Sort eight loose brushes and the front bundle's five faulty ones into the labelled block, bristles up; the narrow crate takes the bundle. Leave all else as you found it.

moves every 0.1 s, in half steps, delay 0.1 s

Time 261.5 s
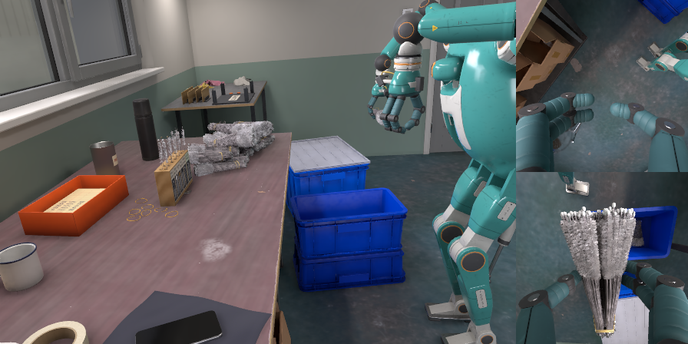C520 R631611710500600500400500497054t500464645i512536647m488534646e685503724 L580570487500600500583500555019t500519630i512482631m488482631e646511452

hold
L500502500
R501504498 L501508498
R503514499499500497500e486502497 L501518498501500498500e497502501
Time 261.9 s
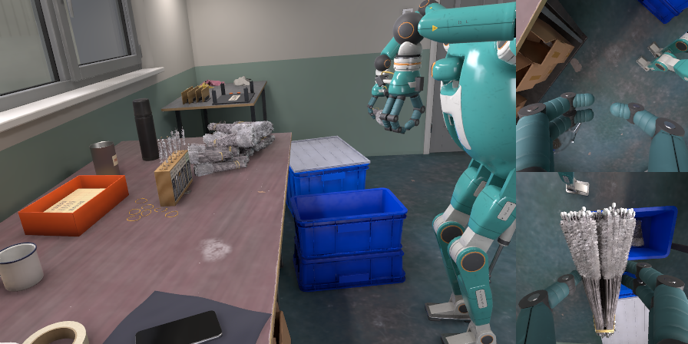C520 R631611710500600500400500497054t500464645i512536647m488534646e685504724 L580570487500600500583500555019t500519630i512482631m488482631e646512452

R504522500e477498493 L500528500499500497500e496498505
R503530499e469498487 L499536502e497486512
R497530501e467498484 L498532499500500500500e503470519
R501538498500500500500e464506483 L502544501e499468528
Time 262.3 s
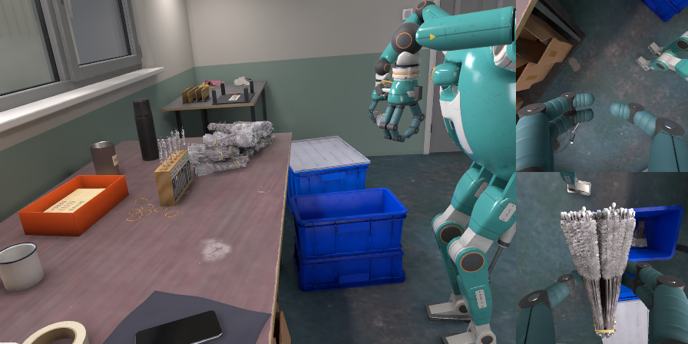C520 R631618710502600500400502497054t500464645i512536647m488534646e679505723 L580577487502600499583499555019t500519630i512482631m488482631e645510455

R500540500e466512484 L499544502e500468532
R500548500e468524489 L500550500e496484531
R498542499e470522488 L500544500e497494527
R498534499e476516486 L498536499e499504523
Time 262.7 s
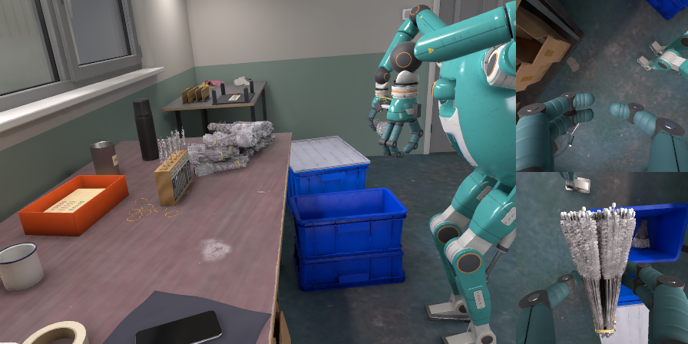C520 R632629710502600500400502497054t500464645i512536647m488533646e672510720 L580588487502600500583498555019t500519630i512482631m488482631e645506461

R501534498e478518485 L499536497e501514520
R501540498e477524486 L501542498e500522515
R498540499e479526489 L500542500e501524513
R498538499e482528491 L500542500e500526511
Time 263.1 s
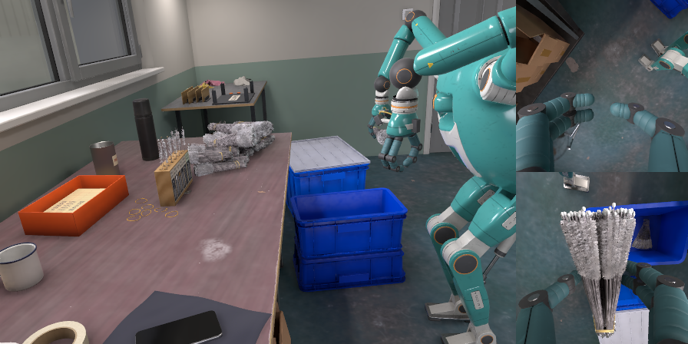C520 R631637710501600500400501497054t500464645i512536647m488534646e667515717 L580597487502600500583498555019t500519630i512482631m488482631e644510465

R500534500e487526490 L500538500499500502500e501528509
R500534500e489526491 L500536500e501528507
R500538500e488530493 L500540500e500530506
R498538499e488530493 L500540500e500532506
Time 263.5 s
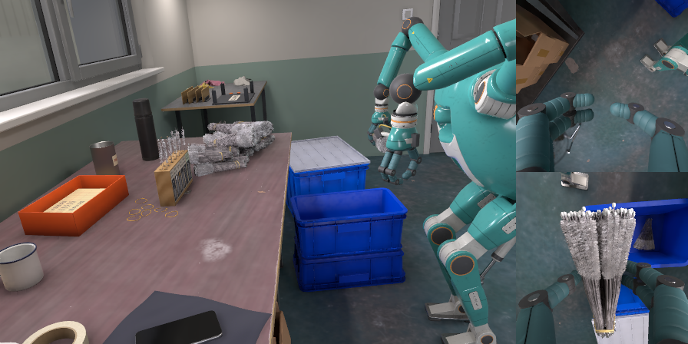C520 R631646710501600500400501497054t500464645i512536647m488534646e664522716 L580605487501600500583499555019t500519630i512482631m488482631e644517466

R500540500e488532493 L500542500e500534506
R500540500e487534495 L501544498e498534506
R500540500e489534495 L501542498e498534506
R500540500e489534495 L500542500e498534506
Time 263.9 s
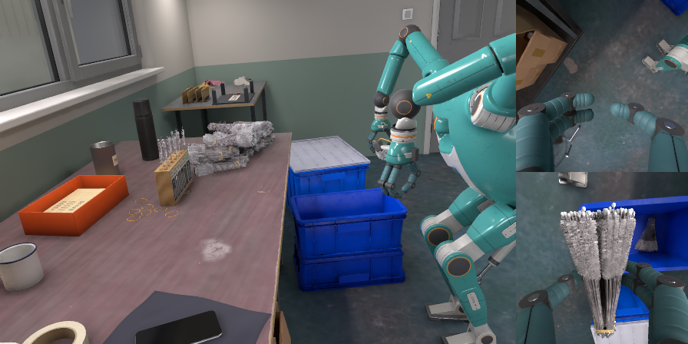C520 R631655710501600500400501497054t500464645i512536647m488534646e661530715 L580614487501600500583499555019t500519630i512482631m488482631e644524468

R498538499499500502500e489532495 L500540500e498534504
R498536499e489530495 L500538500e498532504
R501534498e489530495 L500538500e498532506
R501538498e489534495 L500542500e498534506
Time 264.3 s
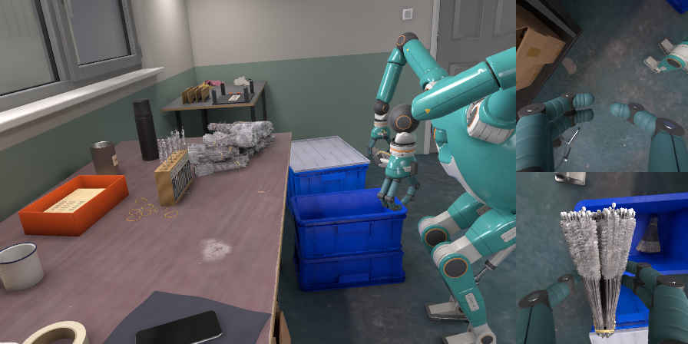C520 R631664710501600500400501497054t500464645i512536647m488534646e659537714 L580623487501600500583499555019t500519630i512482631m488482631e643531469

R500540500e486536497 L498542499e498536506
R500540500e484536496 L498542499e498536506
R498538499e485534494 L500542500e500534506
R501540498e485536494 L500544500e500536506
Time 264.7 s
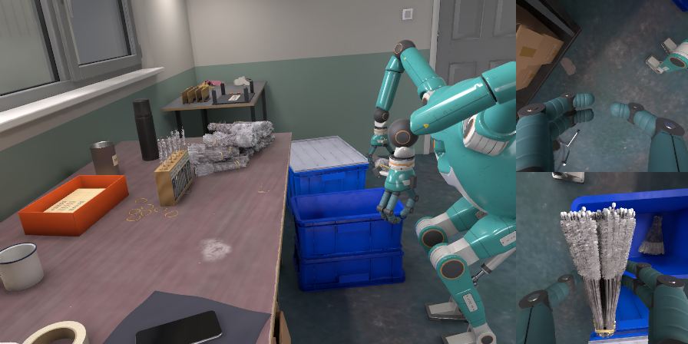C520 R631673710501600500400501497054t500464645i512536647m488533646e655545714 L580632487501600500583499555019t500519630i512482631m488482631e643539470

R501540498e483536493 L500544500e500538506
R500542500e482536492 L500544500e500538506
R498542499e482536492 L501544498e501538507
R499540497e482534491 L500542500e501538507
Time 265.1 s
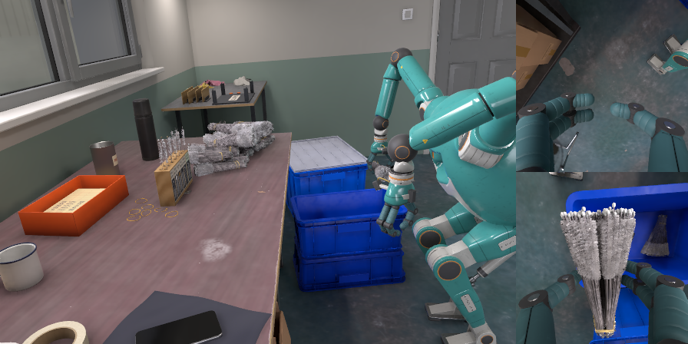C520 R631683710501600500400501497054t500464645i512536647m488533646e652554712 L580642487501600500583499555019t500519630i512482631m488482631e642548471

R501538498e482534491 L500540500e501538507
R500534500e485530489 L500538500e503536508
R500528500e489526485 L501530498e507534509
R501522498e493520484 L501522498499500502500e511530509
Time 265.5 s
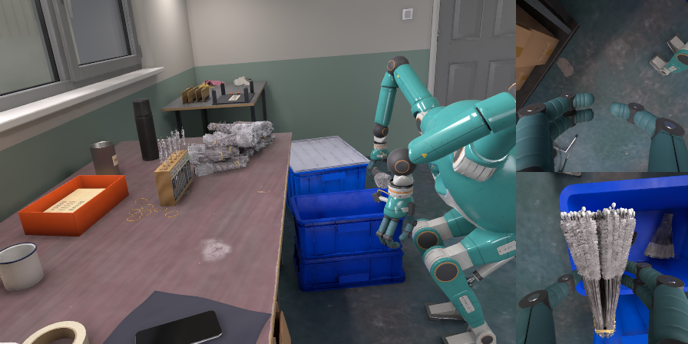C520 R631691710501600500400501497054t500464645i512536647m488534646e648560710 L580650487501600500583499555019t500519630i512482631m488482631e643555473

R501514498502500501500e495516491 L500516500e508522506
hold
hold
hold
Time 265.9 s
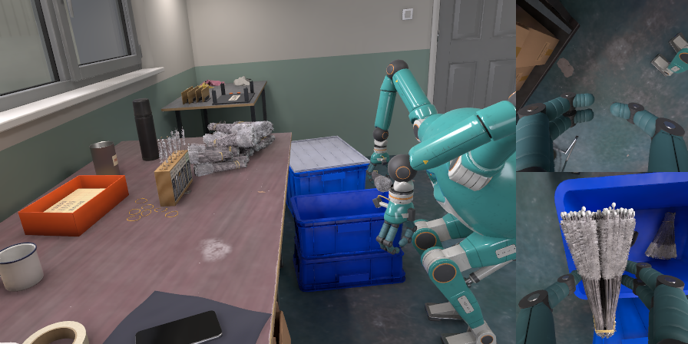C520 R631693710500600501400500497054t500464645i512536647m488533646e648562708 L580652487500600499583500555019t500519630i512482631m488482631e644558474

L500502500
hold
hold
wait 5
R501502498
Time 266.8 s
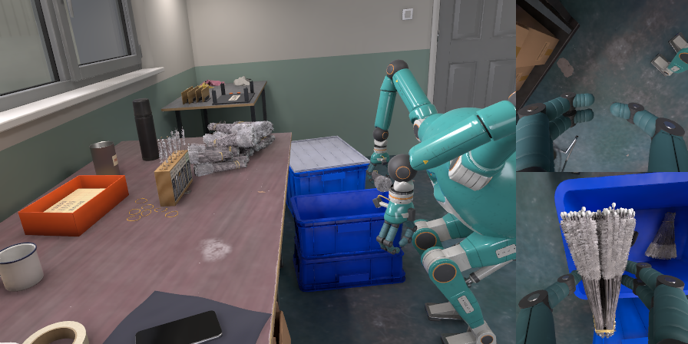C520 R631694710500600501400500497054t500464645i512536647m488533646e648562709 L580652487500600499583500555019t500519630i512482631m488482631e644558474

R502516486497500501500e501518513
R503536473e512542535
R503562467498498499500e524578562
R500586470e524610573
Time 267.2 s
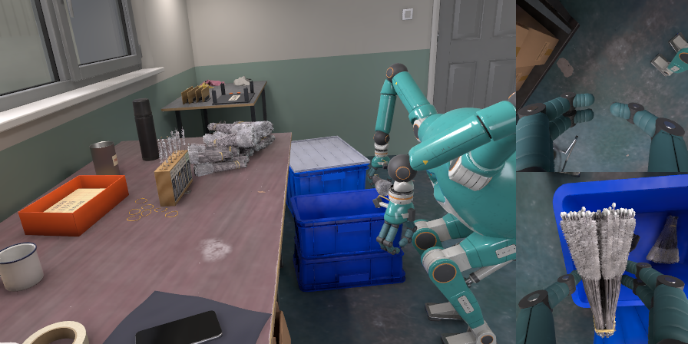C520 R631701706500600499400500496054t500464645i512536647m488533646e650571716 L580653487500600500583500555019t500519630i512482631m488482631e644558474

R499602482
R499604493
R501604498
R503604499
